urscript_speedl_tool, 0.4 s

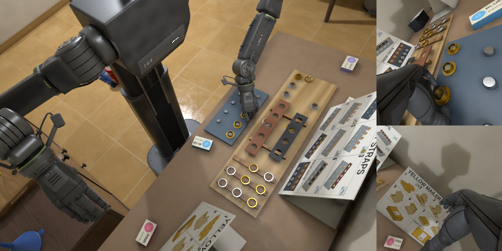R -297 495 155, 0 100 0, 73 0 -68, 81, tips 13 -10 103, 18 89 104, 3 90 105, -11 90 102, -24 88 86. L 84 897 576, 0 100 1, -12 -1 99, 27, tips 13 -12 91, 13 -66 92, 5 -36 62, -9 -35 54, -18 -33 49. Base. Camera 1690, -15 84 52, 99 17 0

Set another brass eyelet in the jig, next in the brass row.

speedl(in_tool([0.000, 0.000, 0.000, 0.00, 0.00, 0.00]), a=5) # right
rq_move(0) # right
set_thumb([0.000, 0.000, 0.000]) # right
set_index([0.000, 0.000, 0.000]) # right
set_middle([0.000, 0.000, 0.000]) # right
set_ring([0.000, 0.000, 0.000]) # right
set_little([0.000, 0.000, 0.000]) # right
speedl(in_tool([-0.001, -0.003, -0.041, 0.02, 0.01, -0.02]), a=5) # left
rq_move(169) # left
set_thumb([0.000, 0.000, 0.000]) # left
set_index([0.000, 0.000, 0.000]) # left
set_middle([0.000, 0.000, 0.000]) # left
set_ring([0.000, 0.002, 0.002]) # left
set_little([0.000, 0.000, 0.000]) # left
set_base([0.000, 0.000, 0.000])
